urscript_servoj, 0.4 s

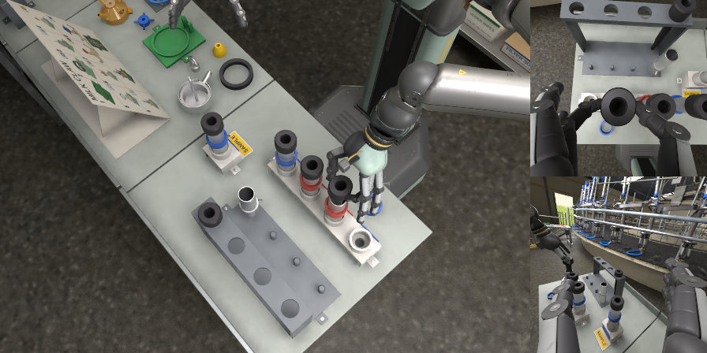R joints 4 29 22 137 -67 -2 144, 500 -150 399, 62 78 -7, 77 -60 21, 126, tips 0 -75 145, 23 74 147, 0 74 147, -23 74 147. L joints 123 64 -124 134 -65 -19 -118, 507 282 252, 49 -3 -87, -5 -100 0, 40, tips 0 29 145, 23 -83 142, 0 -29 147, -23 -83 142. Torso joints 830. Base. Camera 833 502 1256, -20 -32 -93, -76 65 -6
servoj([0.0784, 0.5033, 0.3848, 2.3955, -1.1617, -0.0322, 2.5055]) # right
rq_move(0) # right
set_thumb([0.000, -0.075, 0.145]) # right
set_index([0.023, 0.074, 0.147]) # right
set_middle([0.000, 0.074, 0.147]) # right
set_ring([-0.023, 0.074, 0.147]) # right
servoj([2.1550, 1.1194, -2.1568, 2.3379, -1.1298, -0.3241, -2.0523]) # left
rq_move(174) # left
set_thumb([0.000, 0.029, 0.145]) # left
set_index([0.023, -0.083, 0.142]) # left
set_middle([0.000, -0.029, 0.147]) # left
set_ring([-0.023, -0.083, 0.142]) # left
set_torso([0.830])
set_base([0.000, 0.000, 0.0000])

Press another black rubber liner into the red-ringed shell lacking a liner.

servoj([0.0793, 0.5037, 0.3852, 2.3962, -1.1618, -0.0317, 2.5072]) # right
servoj([1.9632, 1.1401, -2.1399, 2.3071, -1.0332, -0.4703, -2.1392]) # left
rq_move(201) # left
set_thumb([0.000, 0.002, 0.134]) # left
set_index([0.023, -0.078, 0.145]) # left
set_middle([0.000, 0.013, 0.127]) # left
set_ring([-0.023, -0.079, 0.144]) # left
set_base([0.000, 0.000, -0.0002])
